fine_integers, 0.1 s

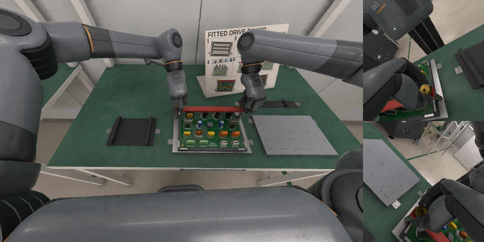R 443 -293 86, 0 0 -100, -99 -16 0, 22, tips 17 26 124, 25 66 125, 6 64 124, -13 40 67. L 462 5 87, 0 -1 -100, 97 23 0, 22, tips 17 -27 124, 25 -67 124, 6 -65 125, -13 -40 67. Base. Head -3 56. Camera 121 -4 475, 56 -3 -83, -5 -100 0
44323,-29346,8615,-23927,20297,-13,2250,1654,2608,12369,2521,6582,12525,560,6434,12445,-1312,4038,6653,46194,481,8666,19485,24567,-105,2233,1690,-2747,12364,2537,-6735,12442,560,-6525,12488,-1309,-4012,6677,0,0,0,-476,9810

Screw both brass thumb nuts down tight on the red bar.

44311,-29428,8588,-21963,22412,-22,396,1859,4437,11811,2474,5811,12215,560,5971,12146,-1312,4038,6403,46232,496,8632,21932,22423,-101,2005,1696,-3170,12214,2490,-6612,12419,560,-6356,12371,-1328,-4007,6616,3,0,-1,-478,9810
